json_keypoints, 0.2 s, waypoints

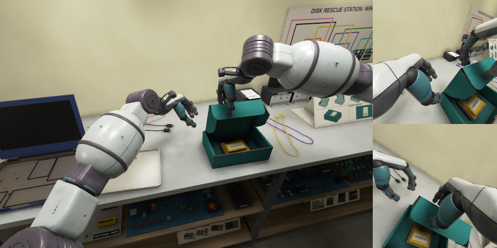R 831 48 220, 0 -1 -100, 100 -3 0, 50, tips 21 22 154, 30 93 154, 6 93 154. L 872 172 154, -10 -63 -77, -95 28 -11, 50, tips 21 -23 153, 30 -93 154, 6 -93 155. Base. Camera 249 325 586, 80 -16 -58, -21 -98 -2
{"right": {"points": [830.2, 48.3, 339.7, 795.6, 48.6, 219.5, 865.7, 46.8, 219.8], "thumb": [21.1, 22.3, 153.9], "index": [29.9, 92.7, 154.1], "middle": [6.0, 93.1, 154.3]}, "left": {"points": [884.1, 248.0, 245.7, 839.0, 181.7, 149.9, 905.4, 162.3, 157.4], "thumb": [21.3, -22.8, 153.3], "index": [29.8, -92.9, 154.5], "middle": [5.8, -92.7, 154.8]}, "base": [0.0, 0.0, 0.000]}

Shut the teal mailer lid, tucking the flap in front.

{"right": {"points": [831.3, 48.3, 337.5, 797.7, 48.5, 217.3, 866.4, 46.8, 217.7], "thumb": [21.3, 23.7, 154.0], "index": [29.9, 92.8, 154.0], "middle": [6.2, 93.0, 154.0]}, "left": {"points": [896.1, 238.4, 239.5, 850.6, 185.4, 136.0, 913.0, 157.0, 146.3], "thumb": [21.2, -23.1, 153.2], "index": [30.1, -93.0, 154.4]}}
